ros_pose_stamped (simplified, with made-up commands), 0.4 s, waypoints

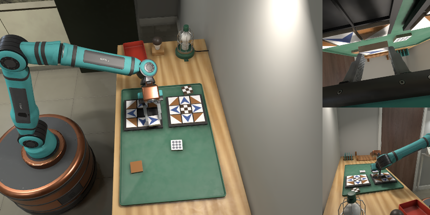R 766 -101 925, 14 -81 -57, 99 16 0, 49. Camera 843 -811 1935, -3 61 -80, 100 1 -3
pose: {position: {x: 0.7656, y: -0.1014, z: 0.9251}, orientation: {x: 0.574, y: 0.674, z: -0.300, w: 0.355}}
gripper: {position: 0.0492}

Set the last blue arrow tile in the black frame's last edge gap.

pose: {position: {x: 0.7646, y: -0.0308, z: 0.9096}, orientation: {x: 0.598, y: 0.654, z: -0.315, w: 0.340}}
gripper: {position: 0.0432}
